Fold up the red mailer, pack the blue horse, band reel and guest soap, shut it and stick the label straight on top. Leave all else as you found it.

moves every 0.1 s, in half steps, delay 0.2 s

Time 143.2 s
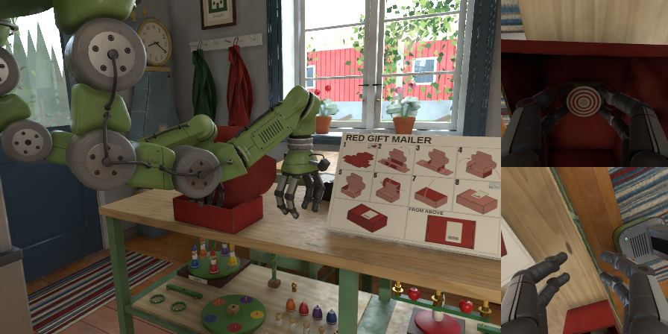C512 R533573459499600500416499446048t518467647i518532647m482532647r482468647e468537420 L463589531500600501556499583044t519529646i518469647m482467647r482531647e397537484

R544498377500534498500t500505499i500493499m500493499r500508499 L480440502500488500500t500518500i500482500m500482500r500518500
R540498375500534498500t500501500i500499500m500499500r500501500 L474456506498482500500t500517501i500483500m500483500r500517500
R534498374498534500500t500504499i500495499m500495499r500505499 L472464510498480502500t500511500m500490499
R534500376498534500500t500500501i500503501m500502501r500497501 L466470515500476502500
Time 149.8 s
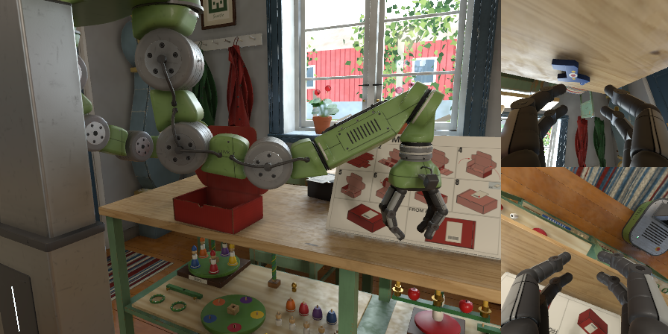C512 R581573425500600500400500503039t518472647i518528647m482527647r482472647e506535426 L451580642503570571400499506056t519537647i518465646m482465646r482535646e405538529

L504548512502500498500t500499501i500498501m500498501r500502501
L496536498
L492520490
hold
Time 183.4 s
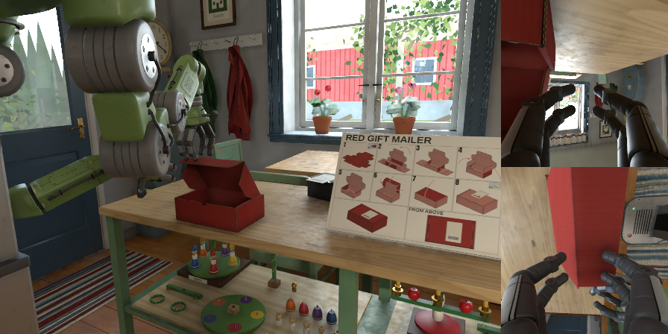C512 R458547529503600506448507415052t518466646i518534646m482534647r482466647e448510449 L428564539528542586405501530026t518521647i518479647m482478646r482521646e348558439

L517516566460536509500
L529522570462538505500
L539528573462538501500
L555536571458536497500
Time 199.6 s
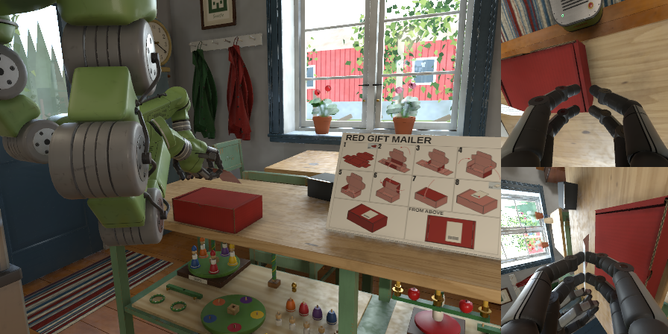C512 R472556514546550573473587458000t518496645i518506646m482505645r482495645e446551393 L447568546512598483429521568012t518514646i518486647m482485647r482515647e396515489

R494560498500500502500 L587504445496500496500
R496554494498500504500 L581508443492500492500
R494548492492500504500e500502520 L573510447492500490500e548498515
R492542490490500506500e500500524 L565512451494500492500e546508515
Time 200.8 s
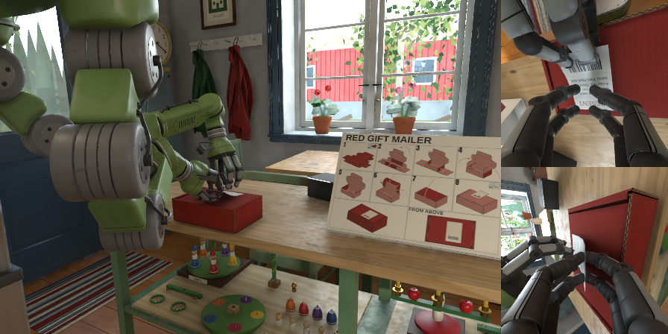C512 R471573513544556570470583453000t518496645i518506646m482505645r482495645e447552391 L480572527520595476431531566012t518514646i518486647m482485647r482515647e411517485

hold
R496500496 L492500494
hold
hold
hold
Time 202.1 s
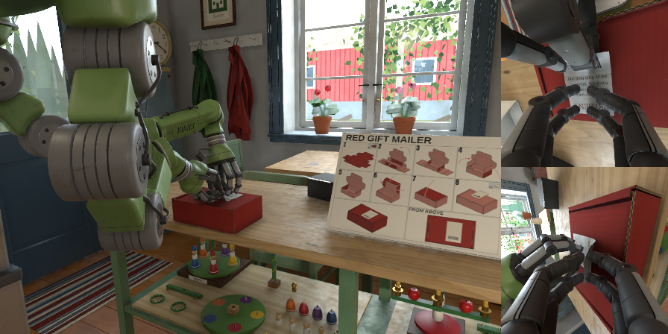C512 R470573513544556570470583453003t518493645i518512648m482508646r482492646e447552391 L480577527520595477431530566008t519510645i518486647m482485647r482511645e410520484

Rt500492501i500509498m500509501r500491501 Lt500508504r500506503
Ri500508499 Lt500509504r500507503
R496502494t500498500m500501501r500499501 Lt499510504r500508503
R494502492 L494518488t499510504r500508504
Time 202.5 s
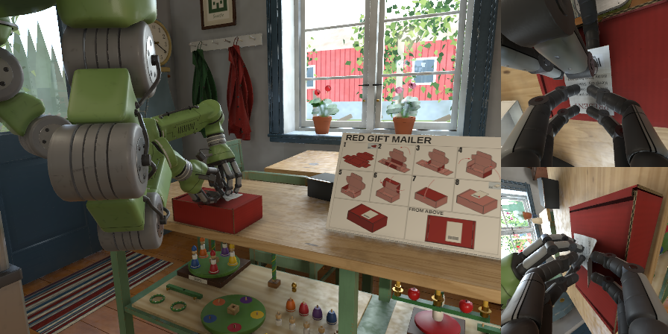C512 R470573514544556570470583453020t518483646i518519646m482518646r482482646e447552391 L480577527520595477431530566009t519511645i518486647m482485647r482511645e411520484

R494502490t500499500i500499500 Lt499511504r500509504
R494502488i500497500 Lt499511504r500509504
R494502488i500496501 Lt499511504r500509504
R492502490 Lr500509504
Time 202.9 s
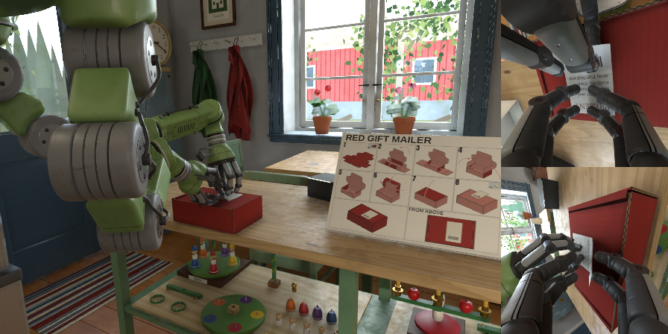C512 R469573512544556570470583453025t518482646i518523646m482519647r482482646e447552390 L480577527520595477431530566011t519512646i518486647m482485647r482512646e411520484

R492502490 Lt499511504r500510504
R492504488 Lt499511503
R492504486 Lt499512503r500510504
R492502488
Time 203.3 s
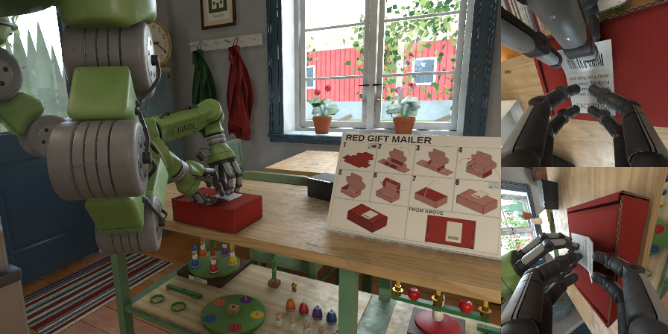C512 R468573510544556570470583453021t518482646i518519647m482518647r482482646e447552388 L481577527521595477431531566011t519513646i518486647m482485647r482513646e411520484

R494502492 Lr500511504
hold
hold
Lt499511503r500511504
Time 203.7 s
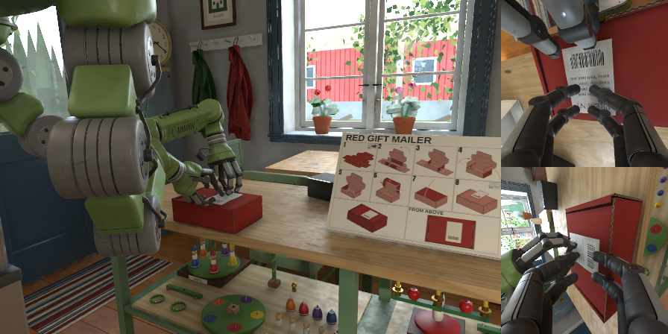C512 R467573508544556570470583453021t518482646i518519647m482518647r482482646e447552386 L481577527521595477431531565012t518514646i518486647m482485647r482513646e411520484

hold
Lr500512504
R500504500
R500506502
Lt500511504r500512504
hold
Lr500513504
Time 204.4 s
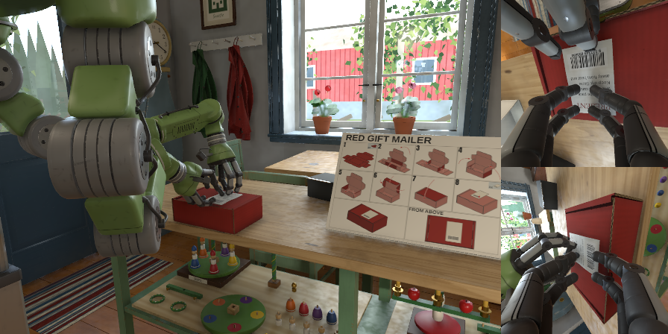C512 R467573508544556570470583453021t518482646i518519647m482518647r482482646e447552387 L481577527521595477431531565013t518515646i518486647m482485647r482514646e411520484

hold
R490502488
R476504468 Lt500510503
R469518452506500496500 Lr500513504
R465538447514502490500
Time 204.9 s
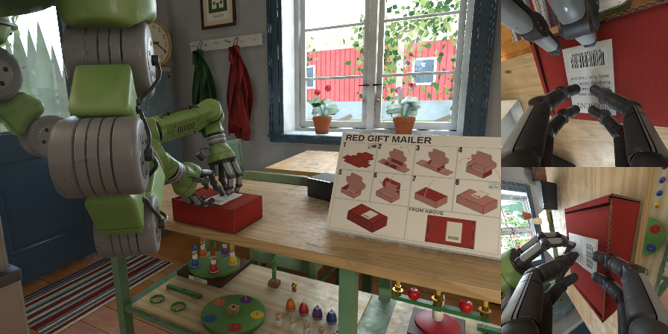C512 R466573507544556570470583453021t518482647i518519647m482518647r482482646e447552386 L481577527521595477431531566013t518515647i518486647m482485647r482514646e411520484

R473554460520502488500
R486564482522500486500 Lt500509503r500514504
R498560502518500488500
R502548512510500494500 L490524488498502502500
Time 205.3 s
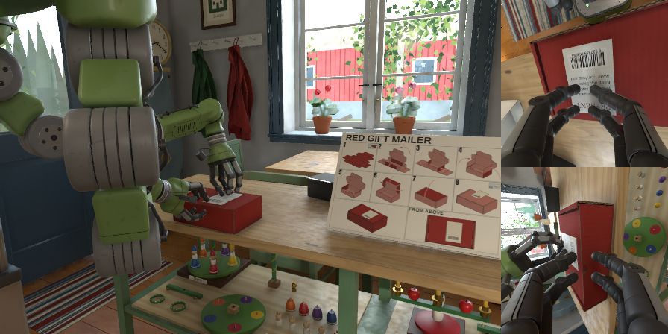C512 R461582498549543576477590464021t518482647i518519647m482518647r482482646e451556374 L481577527521595477431531566013t518515647i518486647m482485647r482514646e411520484

R504534510 L486522480
L477522466t500508502
L467524453
R496500496500500498500 L465524449t501506502
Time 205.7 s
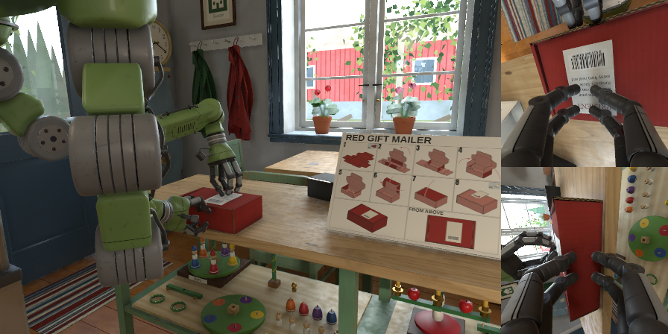C512 R462589500550538578479593469021t518482647i518519647m482518647r482482646e450558375 L480577526520595478431530566014t518516647i518486647m482485647r482515647e410520483

L467522451r500512504
L469522454t501504502
L475522462r500511504
Lt501502501r500510503
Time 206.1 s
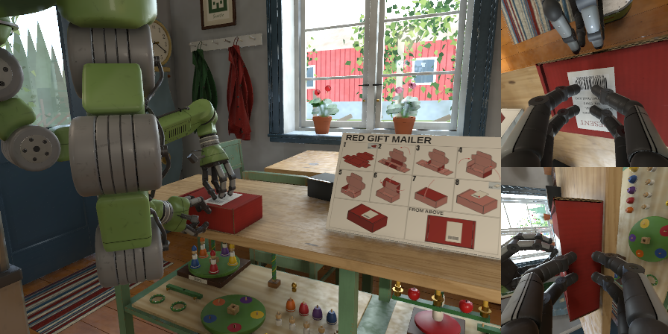C512 R462589500550537578480593469021t518482647i518519647m482518647r482482646e450558375 L475577518521595478432530566016t518518647i518486647m482485647r482517647e405525477

L490522486
Lt501501501
Lr500509503
Lt501501500
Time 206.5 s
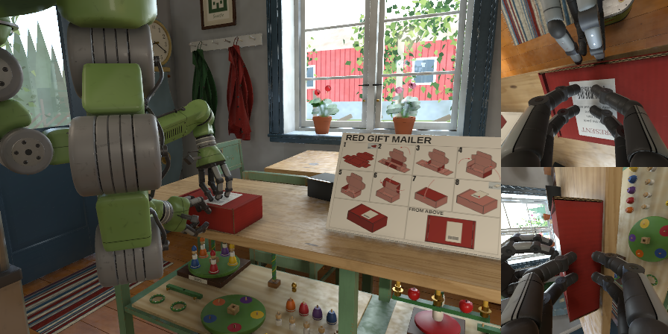C512 R462589500550537578480593469021t518482647i518519647m482518647r482482646e450558375 L474577515521595478432530566015t518517647i518486647m482485647r482516647e402527474

hold
R496502496 Lt500501500
Lr500509504
R496502496
hold
Lt500501501
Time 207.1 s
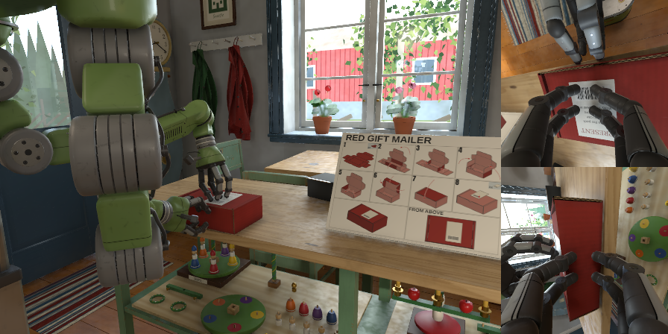C512 R461589500550537578480593469021t518482647i518519647m482518647r482482646e450558374 L473577515521595478431530566014t519516647i518486647m482485647r482515646e402527474

R498500496t500497500i500503500m500503500r500497500 L492514490t500504500i500496500m500497500r500513504
R490490484494500504500t500491500i500508500m500509500r500491500 L490490486t500511500i500491500m500491500r500520503
R480474472486500510500t500489500i500511500m500512500r500488500 L482464488t500518500i500486500m500486500r500528502
R478444468482500514500t500491500 L464448509t500513500i500487500m500487500r500528500
R480422472478500514500 L441448535t500506500r500506498
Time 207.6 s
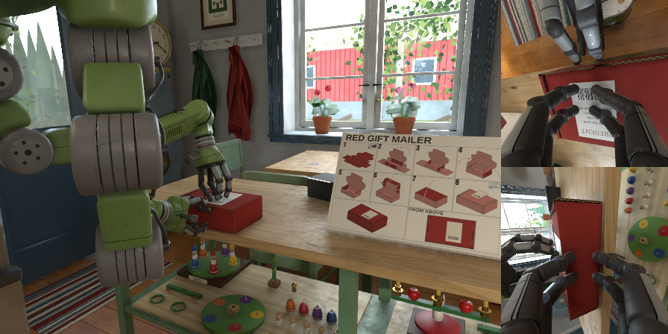C512 R461587498549541577478591466031t518476647i518523647m482523647r482477646e451556373 L473575514520595477431530566025t519522647i518481647m482481647r482525649e401525473

R482408478476500514500 L427458553t500500499r500494498
R484406484476500516500 L421466563t500499500r500489499
R488402486476500516500e475474566 L417470565t500499500r500492499e487474556
R490406488476500514500e481490550 L417470561e485478556
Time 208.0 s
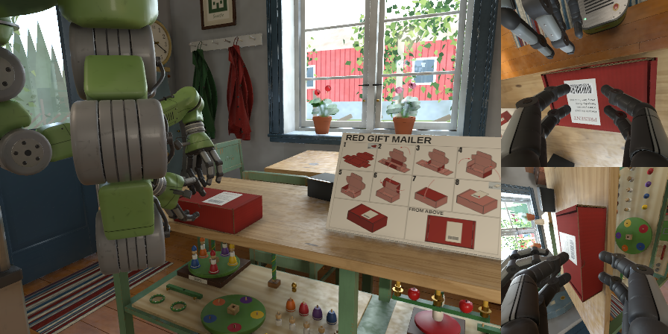C512 R457571492544557569469582452044t518470647i518530647m482530647r482470646e450550375 L461565522520595477431531566045t519531647i518470647m482470647r482536647e396519477

R492440490486500508500e481480558 L417474557e499490542
R496478494 L421478551
Re492500524 L450488529e495478542
L480496506
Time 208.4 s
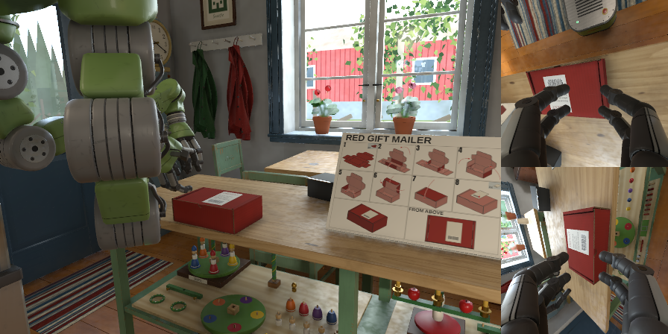C512 R455555490539569561463572442045t518469647i518530647m482531647r482469646e448546382 L444559537520595476431531566045t519531647i518470647m482470647r482531647e390515484

hold
R500504496498500500500
R498502496
R498502496500500500500
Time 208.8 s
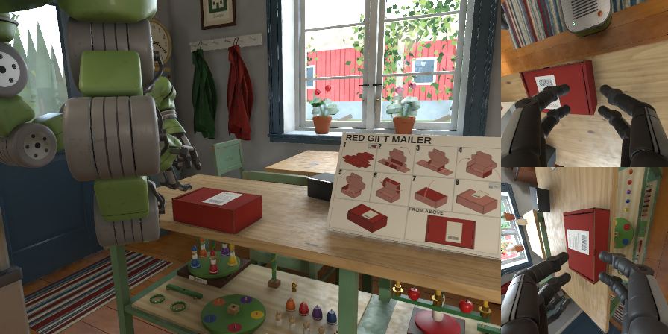C512 R456555490539569561463572442045t518469647i518530647m482531647r482469646e448546382 L440558540520595476431531566045t519531647i518470647m482470647r482531647e389513485

hold
hold
hold
hold
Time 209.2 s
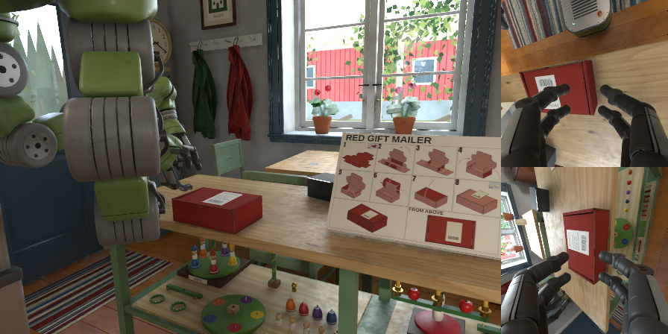C512 R456555490539569561462572442045t518469647i518530647m482531647r482469646e448546382 L440558540520595476431531566045t519531647i518470647m482470647r482531647e389513485

hold
hold
R496502496
hold
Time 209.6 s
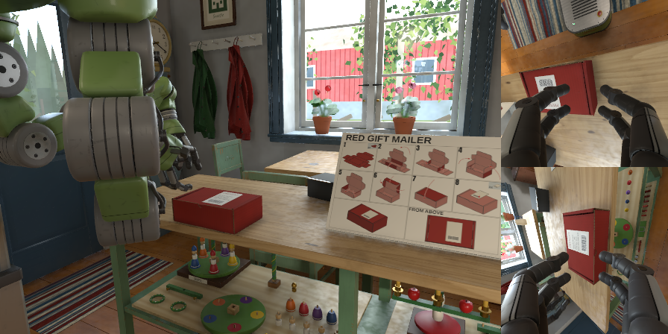C512 R456555490539569561462572442045t518469647i518530647m482531647r482469646e448546382 L440558540520595476431531566045t519531647i518470647m482470647r482531647e389513485

hold
hold
hold
hold
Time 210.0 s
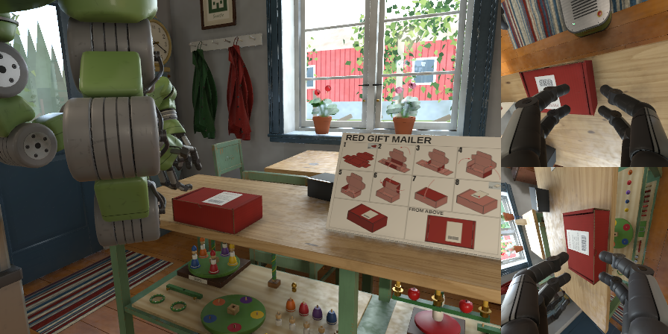C512 R456555490539569561462572442045t518469647i518530647m482531647r482469646e448546382 L440558540520595476431531566045t519531647i518470647m482470647r482531647e389513485

done
